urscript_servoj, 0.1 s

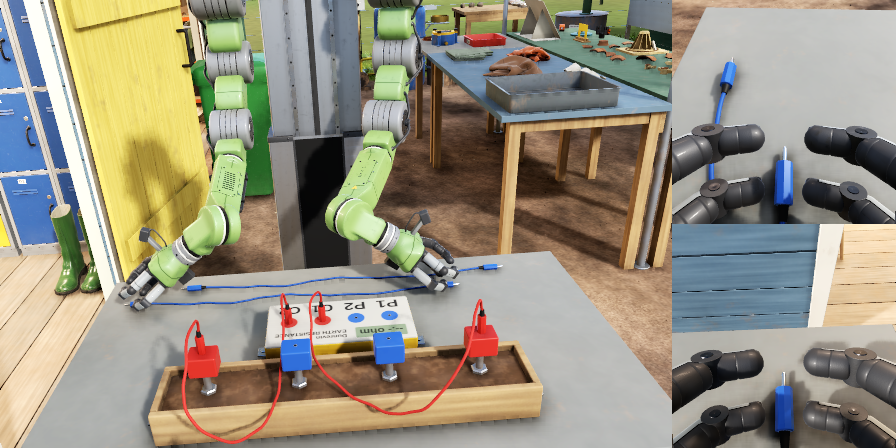R joints 1 -15 41 50 -26 -97 -138, 426 -411 32, -1 -82 -57, -100 2 0, 22, tips 18 -19 131, 18 19 131, -18 19 130, -18 -20 131. L joints -22 -6 35 45 -8 -122 -114, 438 258 32, 0 81 -58, 100 -1 -1, 22, tips 18 19 131, 18 -19 130, -18 -19 130, -18 20 130. Torso joints 802. Base. Camera 1466 13 651, -90 1 -43, 4 100 -6
servoj([0.0228, -0.2622, 0.7070, 0.8712, -0.4591, -1.6999, -2.4132]) # right
rq_move(210) # right
set_thumb([0.018, -0.019, 0.131]) # right
set_index([0.018, 0.019, 0.131]) # right
set_middle([-0.018, 0.019, 0.130]) # right
set_ring([-0.018, -0.020, 0.131]) # right
servoj([-0.3833, -0.0966, 0.6166, 0.7895, -0.1401, -2.1221, -1.9829]) # left
rq_move(210) # left
set_thumb([0.018, 0.019, 0.131]) # left
set_index([0.018, -0.019, 0.130]) # left
set_middle([-0.018, -0.019, 0.130]) # left
set_ring([-0.018, 0.020, 0.130]) # left
set_torso([0.802])
set_base([0.000, 0.000, 0.0000])

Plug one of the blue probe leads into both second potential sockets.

servoj([0.0196, -0.2292, 0.6685, 0.8326, -0.4788, -1.6676, -2.3879]) # right
rq_move(224) # right
set_thumb([0.018, -0.016, 0.131]) # right
set_index([0.018, 0.014, 0.131]) # right
set_middle([-0.018, 0.014, 0.130]) # right
set_ring([-0.018, -0.015, 0.131]) # right
servoj([-0.3835, -0.0569, 0.5708, 0.7475, -0.1654, -2.0711, -1.9736]) # left
rq_move(224) # left
set_thumb([0.018, 0.016, 0.131]) # left
set_index([0.018, -0.014, 0.130]) # left
set_middle([-0.018, -0.015, 0.130]) # left
set_ring([-0.018, 0.015, 0.130]) # left
set_base([0.000, 0.000, -0.0002])
